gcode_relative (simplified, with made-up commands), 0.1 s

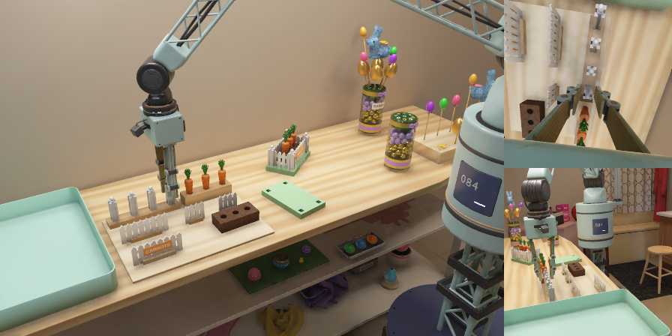R 821 -493 836, -1 0 -100, 0 -100 0, 35. Base. Camera 1193 645 1543, -43 -76 -48, -87 50 0

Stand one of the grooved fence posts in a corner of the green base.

G91 G1 X-0.1 Y0.0 Z-1.4
